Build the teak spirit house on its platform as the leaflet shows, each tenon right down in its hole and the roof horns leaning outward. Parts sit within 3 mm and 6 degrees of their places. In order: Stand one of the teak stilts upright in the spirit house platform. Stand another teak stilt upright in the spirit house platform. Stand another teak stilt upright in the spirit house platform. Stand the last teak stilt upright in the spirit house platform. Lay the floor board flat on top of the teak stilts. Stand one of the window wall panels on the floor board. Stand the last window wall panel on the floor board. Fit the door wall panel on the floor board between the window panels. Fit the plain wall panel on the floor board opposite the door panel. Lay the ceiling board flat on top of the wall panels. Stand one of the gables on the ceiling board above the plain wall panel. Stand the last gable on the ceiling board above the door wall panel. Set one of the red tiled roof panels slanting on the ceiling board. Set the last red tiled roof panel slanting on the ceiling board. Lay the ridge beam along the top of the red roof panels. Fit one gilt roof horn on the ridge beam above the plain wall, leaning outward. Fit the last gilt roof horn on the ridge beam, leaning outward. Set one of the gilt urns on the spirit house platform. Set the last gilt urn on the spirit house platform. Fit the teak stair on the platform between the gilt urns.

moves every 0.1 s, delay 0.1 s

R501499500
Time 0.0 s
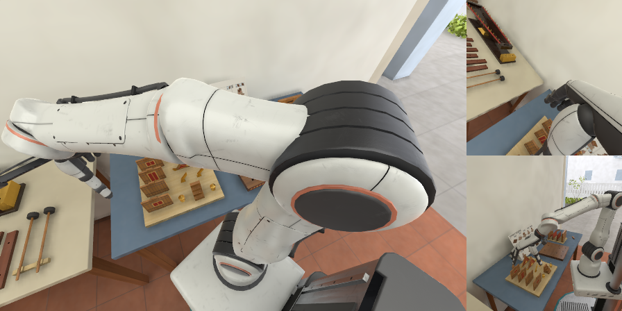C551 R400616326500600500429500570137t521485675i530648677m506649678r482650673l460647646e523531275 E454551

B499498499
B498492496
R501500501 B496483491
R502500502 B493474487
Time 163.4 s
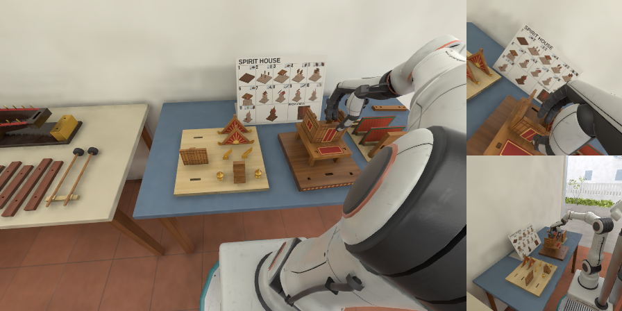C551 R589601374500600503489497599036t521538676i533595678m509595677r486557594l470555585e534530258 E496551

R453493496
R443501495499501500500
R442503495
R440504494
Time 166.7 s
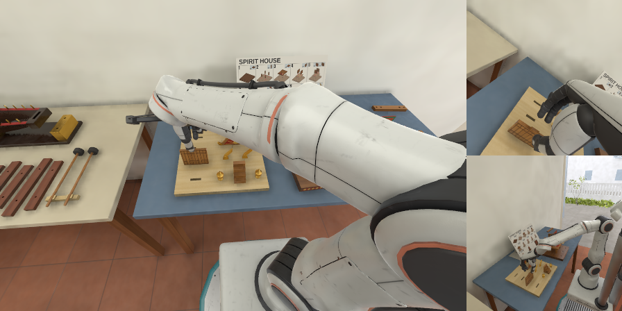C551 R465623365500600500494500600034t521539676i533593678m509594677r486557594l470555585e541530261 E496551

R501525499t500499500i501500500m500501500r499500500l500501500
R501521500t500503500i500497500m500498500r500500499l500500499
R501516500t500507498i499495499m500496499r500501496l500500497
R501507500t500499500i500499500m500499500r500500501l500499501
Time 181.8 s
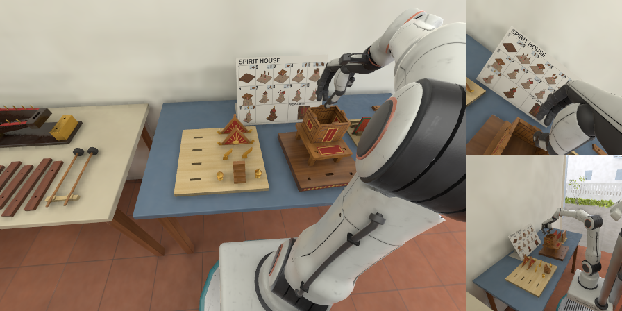C551 R590600398496600504493496600023t521545676i534589678m509589678r486557594l470556585e546531276 E496551

R529483484511512513500
R532486483512514514500
R530489484512514513500
R526491486510511511500
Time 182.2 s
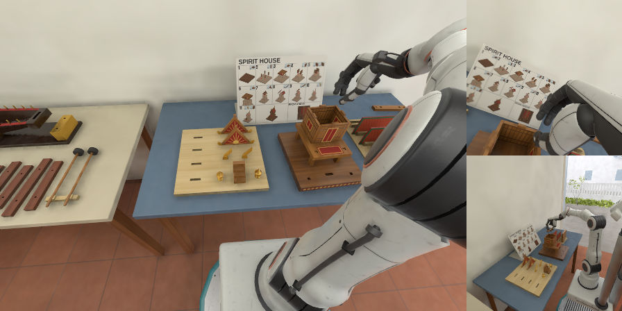C551 R602593393479595524515479597023t521545676i534589678m509589678r486557594l470556585e544530270 E496551

R521493488507508508500
R515495491504506505500
R508498495
R503499499500501501500
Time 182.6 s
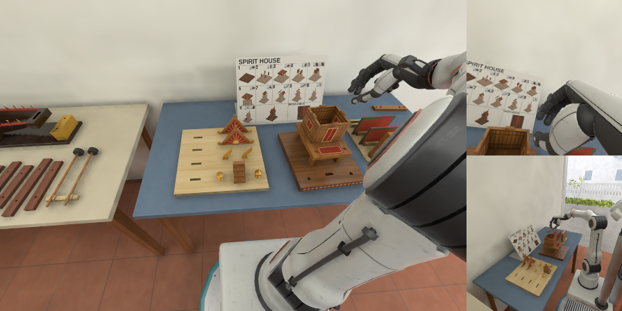C551 R609590389473590533525473593023t521545676i534589678m509589678r486557594l470556585e544530269 E496551

hold
R499500500
hold
hold
hold
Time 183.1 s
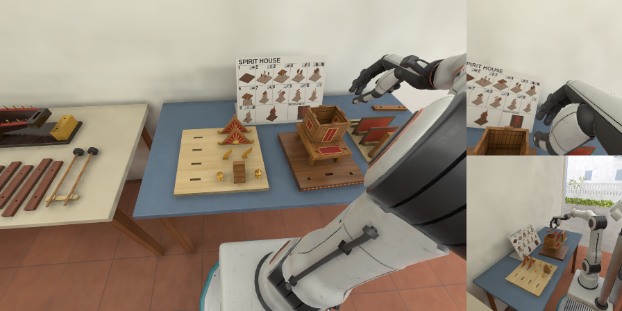C551 R609590390473590533525474593023t521545676i534589678m509589678r486557594l470556585e545530269 E496551

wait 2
Rt500497501i500505500m500501500
Rt499475504i501531500m500517502r499500508l500499502
Rt497443498i501565489m500551496r497515539l501500524
Rt498422482i498576476m498574483r494563563l495529556
Rt498434474i496559471m497570473r494613542l488589552
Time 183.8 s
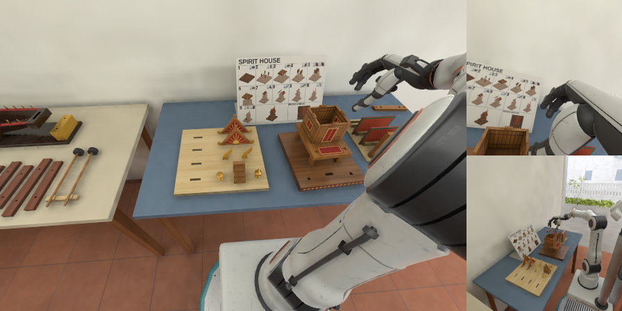C551 R608590390473590533525473593136t519489675i535652668m509639674r483575638l470557615e545530269 E496551

R499499499t501462478i495530481m497540479r497608507l485616508
Rt502483485i497513490m498516489r503563485l490589472
Rm499509493r503521489l499534476
R499500500r502507495l501509490
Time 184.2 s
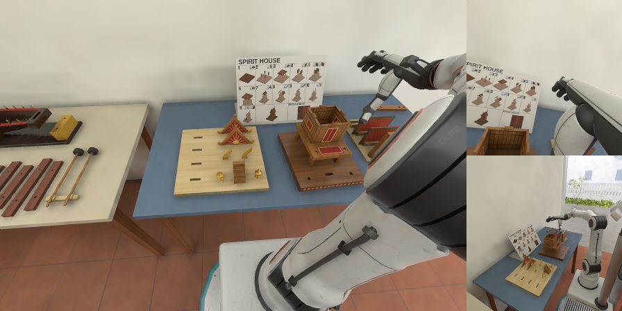C551 R608590389473590533525473593137t521448650i530684648m506681651r482683645l455675621e545530269 E496551

Rl501503496
R504503495501501501500t500506503i500494506m500493507r500495506l501499501
R512508486504504504500t500510509i500489512m500488513r500488512l503493509
R521515477507508508500t500512511i500488512m500488512r500488512
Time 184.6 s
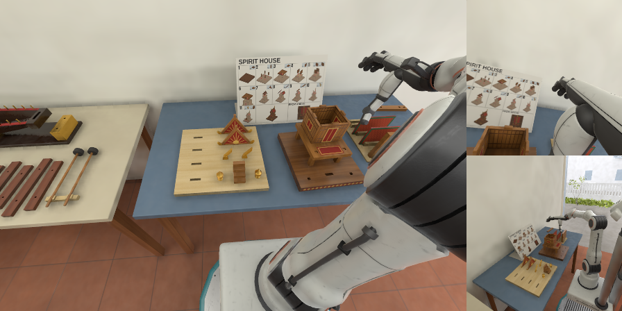C551 R611592387472589536528472592137t521453653i530679654m506678656r482680650l457675622e545530269 E496551

R528521470510511512500t500511510i500488511m500488511r500488511l502493508
R533526466513515515500t500511507i500487510m500487510r500489510l502490509
R536529464515518517500t500510505i500488509m500489508r500489509l501489510
R535530465515518519500t500506504i500495504m500495504r500495504l501491508
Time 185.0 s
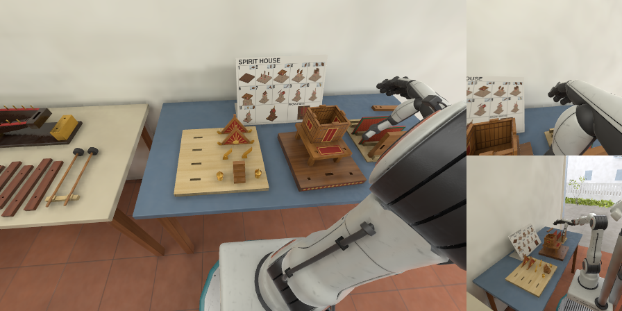C551 R624602374465573559553464576137t521467665i530663668m506663669r483665664l460662634e547530268 E496551

R535531467516519520500t500504503i500497503m500498502r500496502l500498502
R533530472516518519500l500498502
R531530475515518518500t500502500
R529528479514517517500t500498499i500498500m500499500
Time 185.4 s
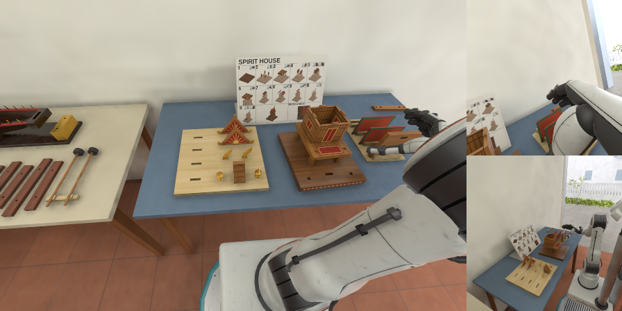C551 R638613363468545583581467549137t521472668i530660670m506661671r483661665l460658638e559533270 E496551

R529528483513516517500t500500498i500496501m500498500
R531530488513516517500t500499500i500501500m500499500
R535534493514517517500t500503501i500501500
R536537498514517517500t500506503i500499501m500499501
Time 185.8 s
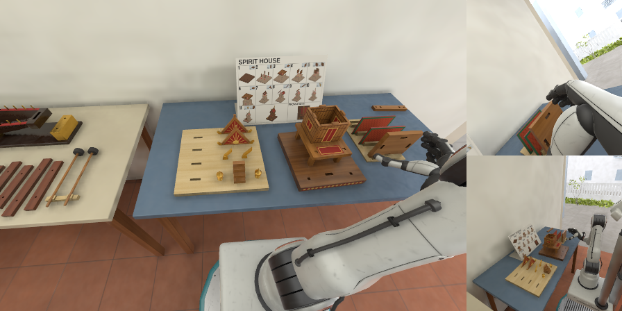C551 R653624357482519596596482522137t521472668i530660671m506659671r483661666l460658639e576539273 E496551

R536537503514516516500t500501501i500500499m500501500
R529530509511513512500i500501499
R518518515507509508500
R507509515503505505500
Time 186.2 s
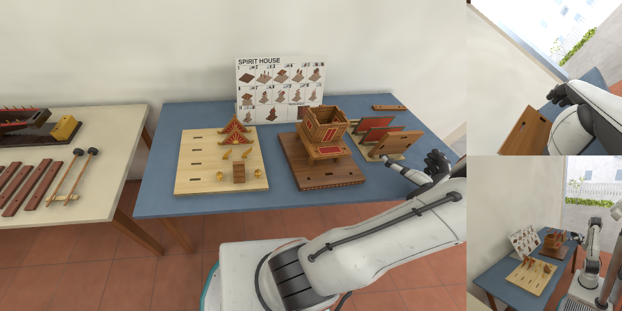C551 R667636360498501600600498502137t521473669i530660670m506660671r483661666l460658639e590549281 E496551

R501502509
hold
hold
hold
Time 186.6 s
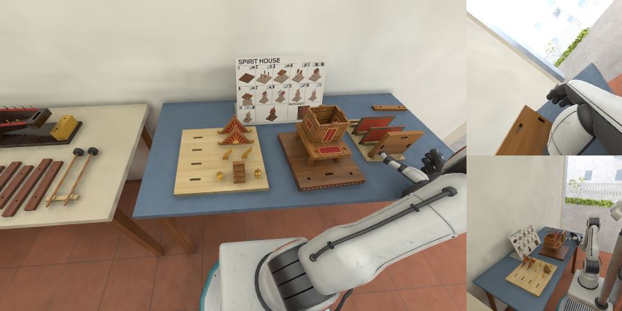C551 R667637362500500600600500500137t521473669i530660670m506660671r483661666l460658639e590550282 E496551

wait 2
R499499501
R499498501
hold
R499499500
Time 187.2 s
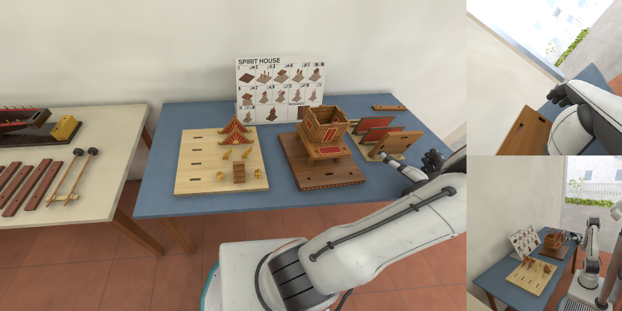C551 R667637363500500600600500500137t521473669i530660670m506660671r483661666l460658639e590550283 E496551

hold
R499499501
R497499509501500500500
R495498518
R495499525
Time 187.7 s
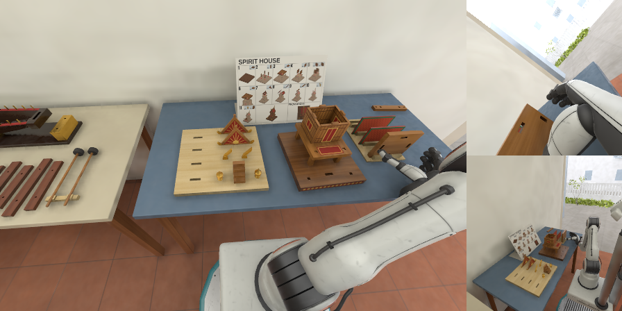C551 R667637366499500600600500501137t521473669i530660670m506660671r483661666l460658639e590550285 E496551

R496499526
R499499521
R503499513
R503499506
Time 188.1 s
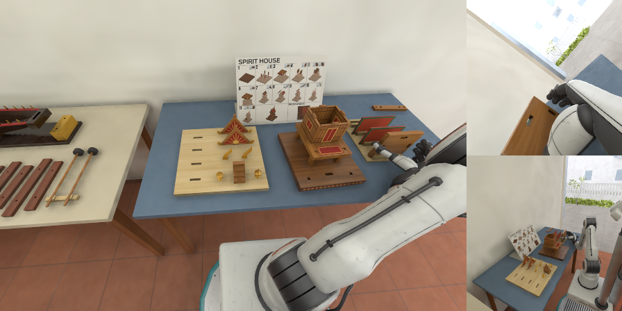C551 R667636375499499600600500501137t521473669i530660670m506660671r483661666l460658639e589551289 E496551

hold
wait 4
R499499499
hold
R500499499
